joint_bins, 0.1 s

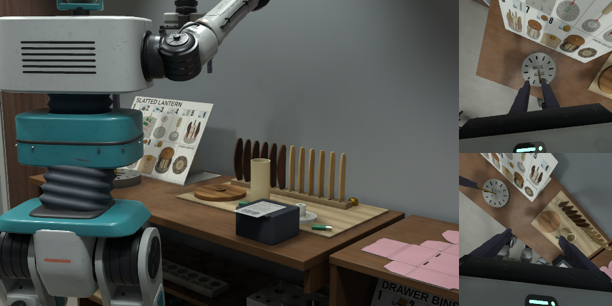R joints 126 30 -106 83 -60 97 -130, 481 -163 396, 0 0 -100, 0 -100 0, 128. L joints 96 14 -96 52 97 -90 34, 605 131 222, 1 0 -100, -6 -100 0, 29. Torso joints 401. Base. Camera -1257 -539 482, 97 14 -19, 14 -99 0

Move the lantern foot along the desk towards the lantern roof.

128 128 128 128 128 128 128 255 128 126 129 131 128 128 132 59 128 128 128 128
